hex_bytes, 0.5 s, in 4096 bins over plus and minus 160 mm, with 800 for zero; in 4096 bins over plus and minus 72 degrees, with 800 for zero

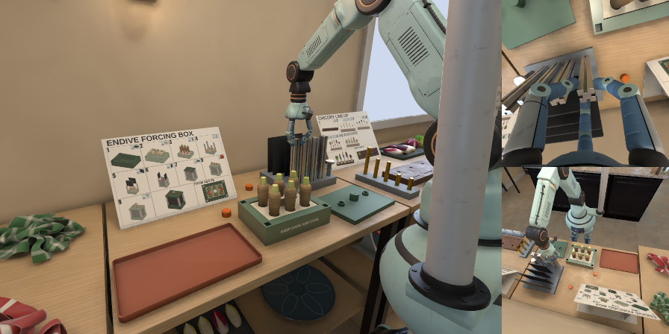R 175 228 928, 0 100 -1, -97 1 24, 23, tips 0 -20 146, 17 11 147, -17 9 146. Base. Camera 449, 0 34 94, 100 0 0

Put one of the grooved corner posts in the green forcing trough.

90C8643D1800800800F1880082D7E87D37D87DA83F7E27D6800800800
